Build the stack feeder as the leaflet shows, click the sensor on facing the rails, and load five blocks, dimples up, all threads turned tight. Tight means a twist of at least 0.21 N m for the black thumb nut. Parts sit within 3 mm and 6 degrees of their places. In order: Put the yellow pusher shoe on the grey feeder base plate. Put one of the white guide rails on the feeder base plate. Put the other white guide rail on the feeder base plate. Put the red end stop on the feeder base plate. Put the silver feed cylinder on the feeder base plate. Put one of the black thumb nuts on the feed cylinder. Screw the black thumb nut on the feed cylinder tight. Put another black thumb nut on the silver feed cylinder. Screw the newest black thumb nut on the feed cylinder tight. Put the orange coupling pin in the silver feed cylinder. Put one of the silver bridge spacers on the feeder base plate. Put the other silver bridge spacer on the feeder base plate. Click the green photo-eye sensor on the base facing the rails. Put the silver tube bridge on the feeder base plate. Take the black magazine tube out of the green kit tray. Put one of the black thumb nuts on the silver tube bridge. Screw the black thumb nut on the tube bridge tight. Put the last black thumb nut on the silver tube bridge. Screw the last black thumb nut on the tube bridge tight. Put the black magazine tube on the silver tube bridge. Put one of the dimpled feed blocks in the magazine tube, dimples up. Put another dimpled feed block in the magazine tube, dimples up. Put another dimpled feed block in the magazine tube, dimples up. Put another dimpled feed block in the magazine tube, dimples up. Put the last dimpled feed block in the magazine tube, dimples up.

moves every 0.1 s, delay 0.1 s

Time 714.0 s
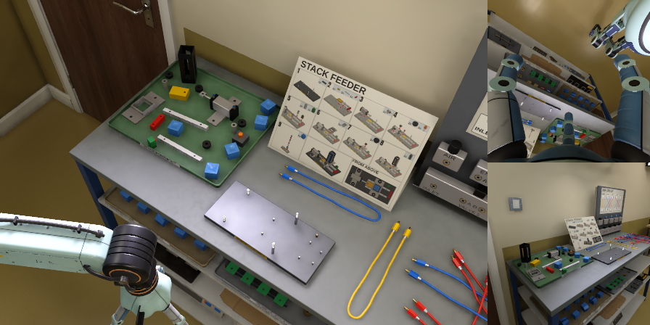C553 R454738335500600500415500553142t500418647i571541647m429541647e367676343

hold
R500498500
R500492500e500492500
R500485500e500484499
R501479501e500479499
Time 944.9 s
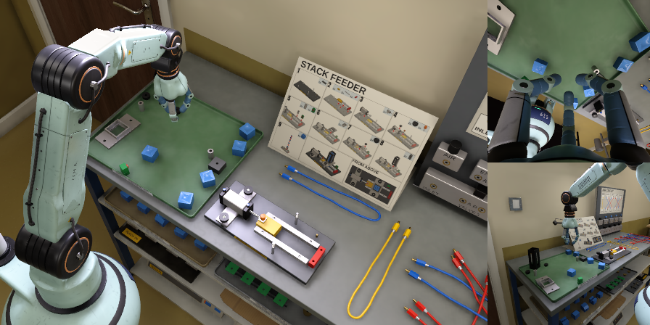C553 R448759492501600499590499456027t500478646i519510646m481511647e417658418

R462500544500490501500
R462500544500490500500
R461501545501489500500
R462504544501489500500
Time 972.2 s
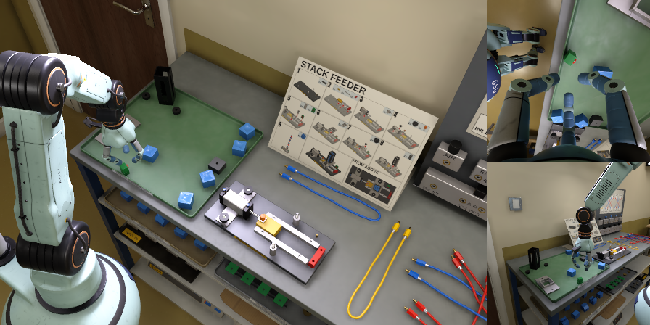C553 R411779465501600499576500565034t500475647i522513647m478512647e405651409

R493516505
R498505501501500501500
hold
R500500500
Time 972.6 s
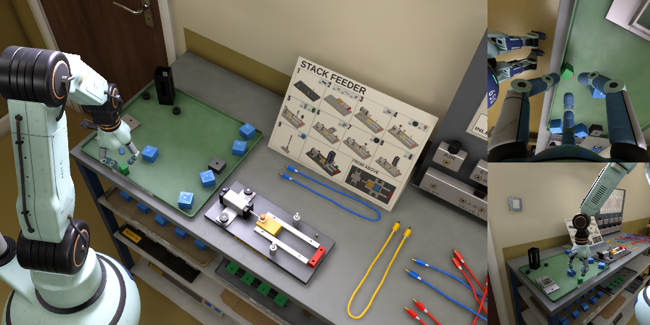C553 R409783467500600500576500565034t500475647i522513647m478512647e404652413

hold
hold
hold
R501508500500503500500
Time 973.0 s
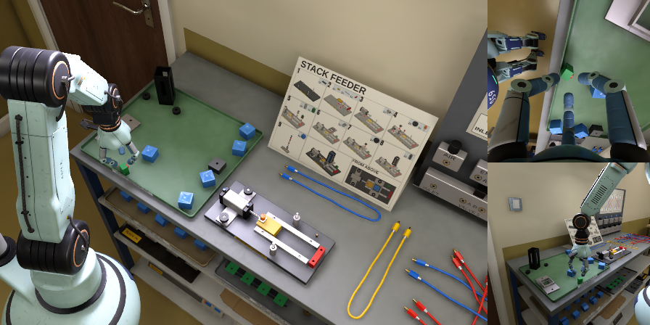C553 R410783467500600500576500565034t500475647i522513647m478512647e405652413

R501515501500505500500
R500520501
R500521500500501500500
R500516500
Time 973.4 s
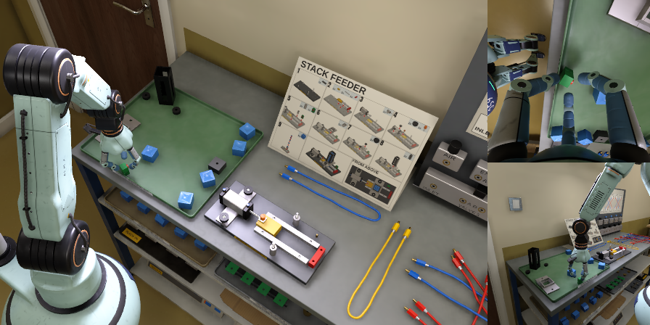C553 R410790467500600500579500562034t500475647i522513647m478512647e405655417

R500509500
R500504500
hold
hold
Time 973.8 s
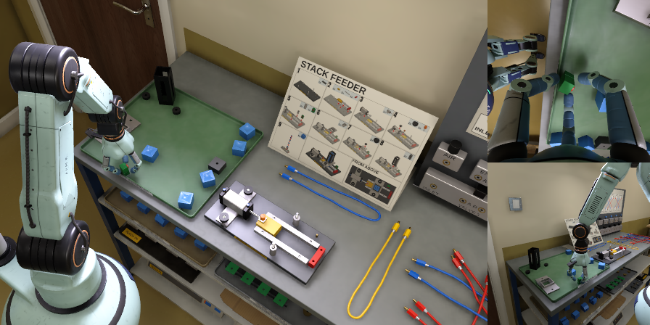C553 R410794467500600500579500561034t500475647i522513647m478512647e406657421

hold
Rt500505500i495497500m505497500
hold
Rt500505500i495497500m505497500
Rt500500499i495497500m505497500
Ri495497500m505497500
